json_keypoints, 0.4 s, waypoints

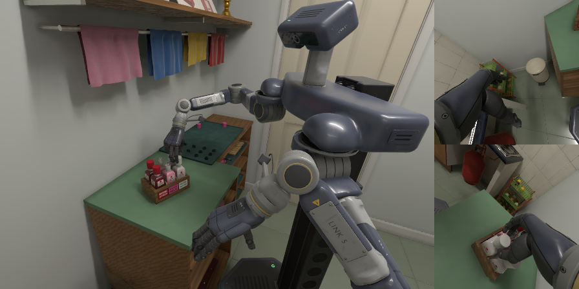R 462 -252 168, 0 0 -100, 30 95 0, 39, tips 15 20 124, 24 74 125, 6 74 125, -10 40 66, -21 40 59. L 293 293 264, 0 0 -100, -100 0 0, 96, tips 15 12 123, 21 -106 124, 4 -106 125, -13 -107 122, -28 -104 102. Base. Camera 343 619 678, -6 -89 -45, -100 5 4
{"right": {"points": [462.2, -252.5, 287.9, 453.1, -280.7, 167.9, 471.1, -224.0, 168.0], "thumb": [15.4, 19.5, 124.2], "index": [24.1, 74.0, 125.4], "middle": [6.4, 74.0, 125.3], "ring": [-9.7, 39.9, 66.5], "little": [-21.1, 39.5, 59.3]}, "left": {"points": [293.5, 293.2, 384.2, 235.3, 293.2, 264.3, 351.3, 293.3, 264.1], "thumb": [15.1, 12.0, 123.1], "index": [21.1, -105.7, 124.2], "middle": [4.0, -106.2, 125.3], "ring": [-12.5, -106.9, 121.5], "little": [-28.1, -104.4, 102.2]}, "base": [0.0, 0.0, 0.000]}

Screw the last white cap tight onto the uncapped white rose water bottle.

{"right": {"points": [462.4, -253.2, 286.5, 454.7, -277.0, 166.5, 469.9, -229.0, 166.6], "thumb": [15.4, 24.5, 124.2], "index": [24.1, 69.0, 125.4], "middle": [6.3, 69.0, 125.3], "ring": [-9.8, 39.8, 66.5], "little": [-20.9, 39.6, 59.3]}, "left": {"points": [293.3, 293.2, 384.3, 235.2, 293.2, 264.3, 351.2, 293.2, 264.2]}}
